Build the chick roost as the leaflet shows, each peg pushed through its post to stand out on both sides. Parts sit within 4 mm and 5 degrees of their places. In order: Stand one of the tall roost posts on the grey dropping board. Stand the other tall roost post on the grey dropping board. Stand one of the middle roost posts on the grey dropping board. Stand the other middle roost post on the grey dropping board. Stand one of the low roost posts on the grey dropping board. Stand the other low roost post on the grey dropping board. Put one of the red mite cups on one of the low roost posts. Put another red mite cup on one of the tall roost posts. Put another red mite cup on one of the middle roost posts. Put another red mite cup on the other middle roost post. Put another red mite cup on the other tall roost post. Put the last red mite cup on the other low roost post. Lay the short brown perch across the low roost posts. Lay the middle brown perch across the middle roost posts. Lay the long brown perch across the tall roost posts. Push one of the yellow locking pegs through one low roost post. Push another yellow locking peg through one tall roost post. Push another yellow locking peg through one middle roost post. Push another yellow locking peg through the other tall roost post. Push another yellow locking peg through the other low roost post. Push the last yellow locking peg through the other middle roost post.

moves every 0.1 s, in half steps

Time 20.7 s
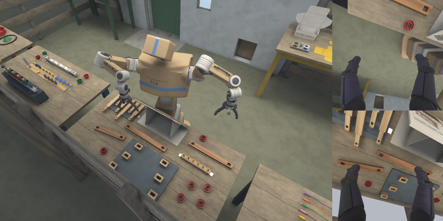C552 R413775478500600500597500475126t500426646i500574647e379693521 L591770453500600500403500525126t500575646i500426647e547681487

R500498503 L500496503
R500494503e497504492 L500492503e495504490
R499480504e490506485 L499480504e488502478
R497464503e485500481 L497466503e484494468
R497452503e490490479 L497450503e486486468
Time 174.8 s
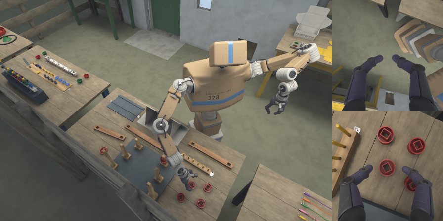C552 R525817352541591490476500403070t500457646i500543647e477728406 L658747440504600499404505527020t500519646i500482647e690665482

hold
hold
R502516504
R500536506
R499546507
R499542504
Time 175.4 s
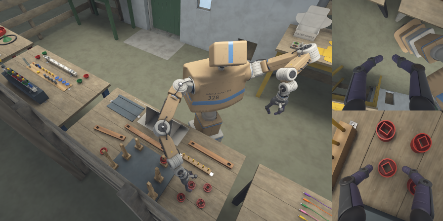C552 R525824352541591490476500403070t500457646i500543647e479732405 L658747440504600499404505527020t500519646i500482647e690665482

R502534504
R500524503
R500518503
R500516506
R500510503
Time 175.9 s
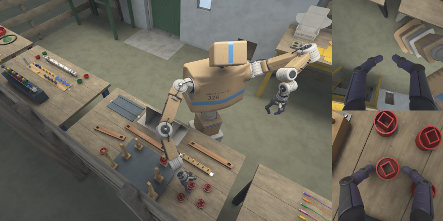C552 R525831353541591490476500403070t500457646i500543647e482737405 L658747440504600499404505527020t500519646i500482647e690665482

R500506503
hold
hold
hold
Rt500506500i500494500
Rt500512500i500488500
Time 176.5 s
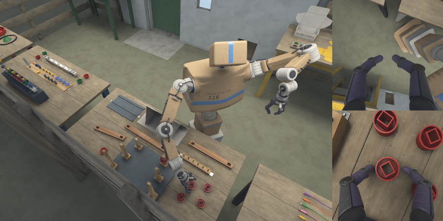C552 R525832352541591490476499403069t500458646i500543647e483737406 L659747440504600499404505527020t500519646i500482647e690665482

R502498504501500499500t500512500i500488500
Rt500501500i500498500
Rt500504499i500493499
Rt500509498i500486497
Rt500512498i500482497
R500492506
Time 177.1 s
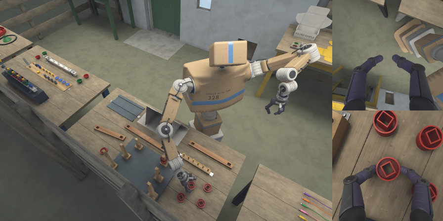C552 R525832352541590490476500403050t500467646i500534646e483737405 L658747440504600499404505527020t500519646i500482647e690665482

R500482506t500511498i500482497
R500472503t500512498e493480496
R500464503e491474495
R500458503
R501454501
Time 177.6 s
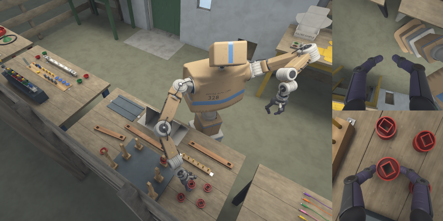C552 R525825352541591490476500403050t500467646i500534646e480733405 L658747440504600499404505527020t500519646i500482647e690665482

R500468503
hold
hold
hold
R497472494499504499500
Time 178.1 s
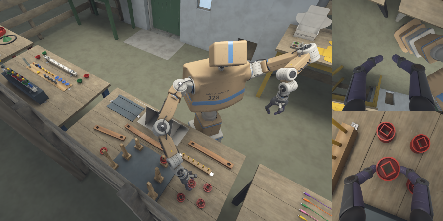C552 R525822352541591490476500403050t500467646i500534646e478731405 L658747440504600499404505527020t500519646i500482647e690665482

R494446486498508496500
R485420475496514493500
R478406468497518492500
R469402465497518492500
R466400463498520493500
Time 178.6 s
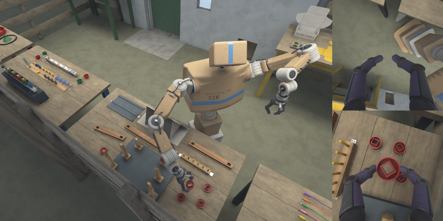C552 R519800344545587481463499407050t500468646i500534646e472723407 L658747440504600499404505527020t500519646i500482647e690665482

R461404466498522493500
R458406466500522494500
R450410469500522494500e496454502
R445408467500524497500
R436412472501526499500
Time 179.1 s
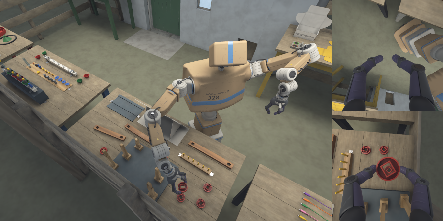C552 R506777334544585472445501417050t500468646i500534646e468712409 L658747440504600499404505527020t500519646i500482647e690665482

R434416476501526499500
R426424482503528500500
R420430488504530501500
R414438495507530504500
R411446504507530507500e532458489
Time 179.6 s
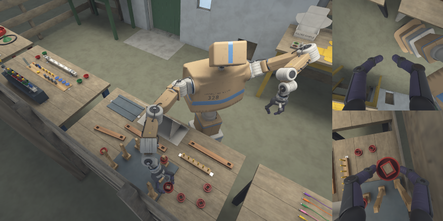C552 R485760330536586465425504433050t500468646i500534646e472702408 L658747440505600499404505527020t500519646i500482647e690665482

R404450514506534508500e513464501
R403460524507534510500e500472506
R405472534507532510500e493480510
R416484536507530510500
R447508527504520507500
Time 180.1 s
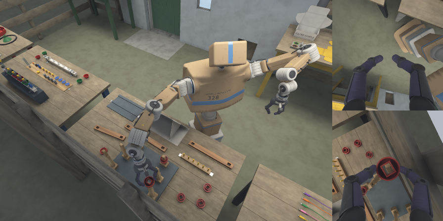C552 R461753336520590462410502457050t500468646i500534646e470694411 L658747440504600499404505527020t500519646i500482647e690665482

R483528512e468514516
R502528504e475516512
R504516504
R503506506
R503500506
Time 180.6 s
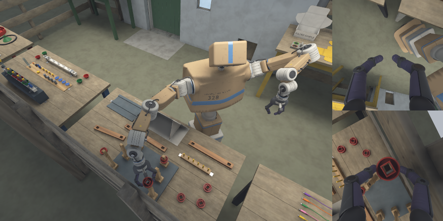C552 R460758336519591463409501458050t500468646i500534646e465697414 L658747440504600499404505527020t500519646i500482647e690665482

hold
hold
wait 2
R506496506
hold
R504496507
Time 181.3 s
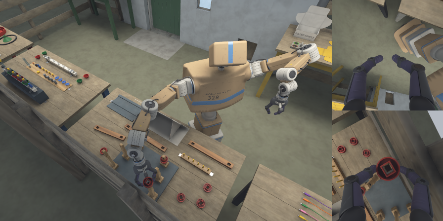C552 R460758336519591462409501458050t500468646i500534646e465697414 L658747440504600499404505527020t500519646i500482647e690665482

hold
hold
hold
R502502504
R503506506499500501500
R503508506
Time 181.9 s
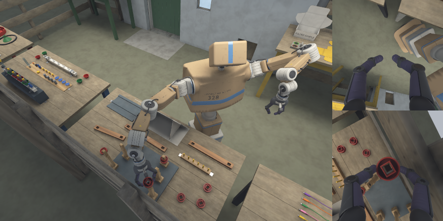C552 R460759337518591462409501458050t500468646i500534646e464698415 L658747440504600499404505527020t500519646i500482647e690665482

R503506506
R503508506
R503508506
R503508506
R502508504
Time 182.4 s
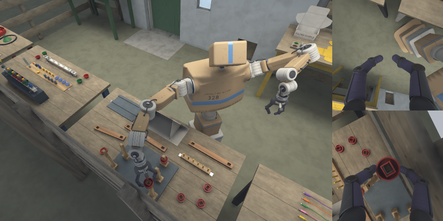C552 R461762337518591462409501458050t500468646i500534646e462700416 L658747440504600499404505527020t500519646i500482647e690665482

R502508504
R502508504
R503508506
R503508506
R502508504
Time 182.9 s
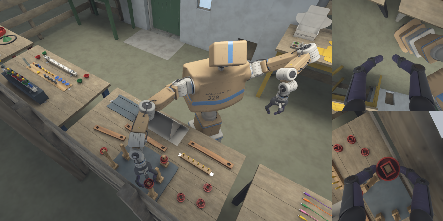C552 R461765337518591462409501458050t500468646i500534646e461701416 L658747440504600499404505527020t500519646i500482647e690665482

R502508504
R503508503
R502508504
R503508506
R503508506
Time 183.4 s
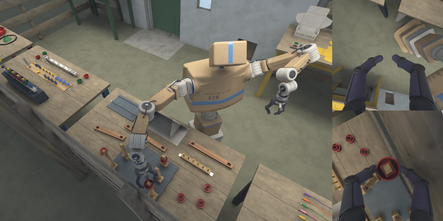C552 R461769337518591462409501458050t500468646i500534646e460703417 L658747440504600499404505527020t500519646i500482647e690665482

R502506504
R502506504
R502508504
R503508506
R502508504
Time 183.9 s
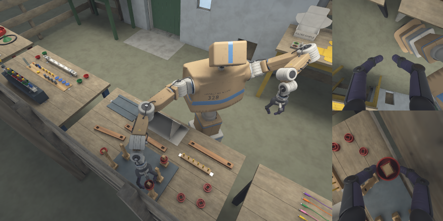C552 R461771337518591462409501458050t500468646i500534646e459705417 L658747440504600499404505527020t500519646i500482647e690665482

R503508503
R503508503
R502508504
R502508504
R502508504
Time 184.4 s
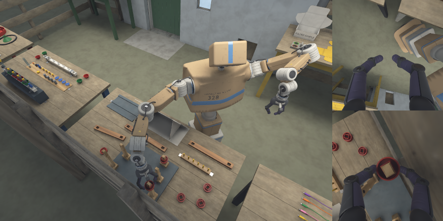C552 R461774337518591462409501458050t500468646i500534646e459706417 L658747440504600499404505527020t500519646i500482647e690665482

R503508506
R502508504
R502506504
R502506504
R502508504
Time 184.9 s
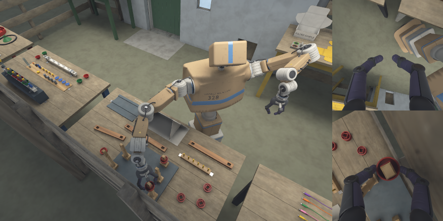C552 R461777337518591462409501458050t500468646i500534646e459708417 L658747440504600499404505527020t500519646i500482647e690665482

R502508504
hold
R502496504
R503496503
hold
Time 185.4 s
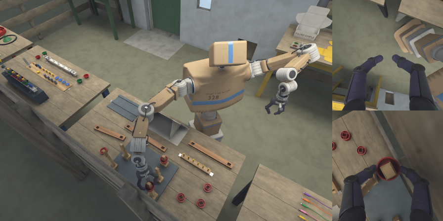C552 R461778337518591462409501458050t500468646i500534646e459708417 L658747440504600499404505527020t500519646i500482647e690665482

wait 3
Rt500511498i500484497
Rt500505499i500492499
Rt500499500i500501500
Rt500498500i500502500
Rt500496500i500504500
Rt500491500i500508500
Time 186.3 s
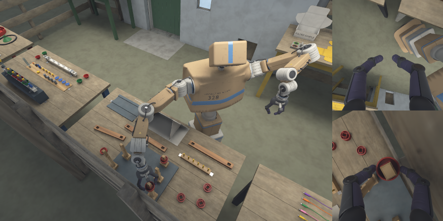C552 R461778337518591462409501458055t500465646i500536646e459708417 L658747440504600499404505527020t500519646i500482647e690665482

hold
Ri500504500
hold
R502488507
R502474507
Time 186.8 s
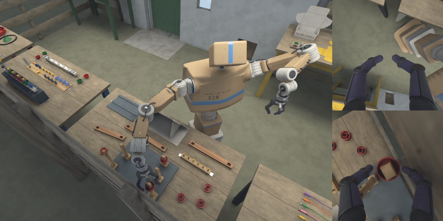C552 R461778337518591462409501458068t500457646i500542647e459708417 L658747440504600499404505527020t500519646i500482647e690665482

R499454510
R496438516
R493426521494502500500
R492424523486502500500i500501500
R491432524476500502500
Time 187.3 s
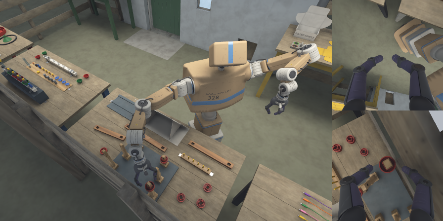C552 R459763340518589457409498459069t500457646i500542647e454703423 L658747440504600499404505527020t500519646i500482647e690665482

R491440524469498504500
R493452521466496504500
R499466518468494505500
R506486517475492506500
R512506514482490508500
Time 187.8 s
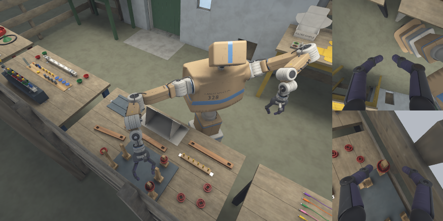C552 R458753344516575436411483458069t500457646i500543647e442711441 L658747440504600499404505527020t500519646i500482647e690666482

R510514510490492505500
R506508506
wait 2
R502496504
hold
B500500502
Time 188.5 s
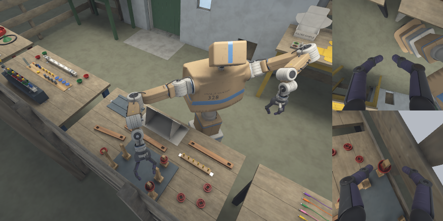C552 R459755345517573434413479455069t500457646i500543647e440713444 L658747440504600499404505527020t500519646i500482647e690666482

B503501511
B507504528
B512507545
B515508559
B517509566
